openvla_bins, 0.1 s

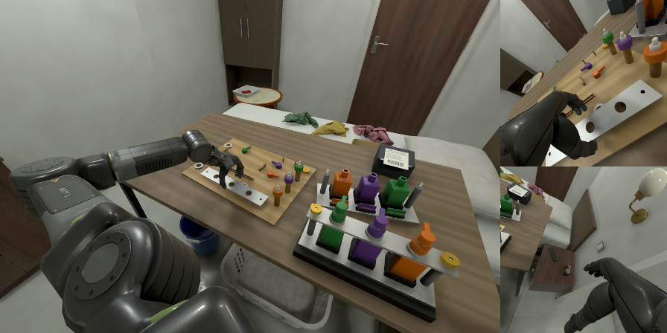R 490 243 2, 3 78 62, 81 -38 45, 96, tips 15 -12 123, 21 106 124, 4 106 125, -13 107 122, -28 104 102. L -67 48 754, 3 78 62, -61 51 -61, 59, tips 15 -10 124, 24 -84 125, 6 -84 125, -10 -40 66, -22 -39 59. Base. Head 54 37. Camera 1398, -3 -78 -62

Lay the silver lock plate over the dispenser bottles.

128 128 128 128 128 128 255 128 128 128 128 128 128 128 128 128 128 128 128 128 128 128 128 131 130 128 128 128 158 128 128 128 128 128 128 128 128 128 128 128 128 128 128 128 128 128 128 128 128
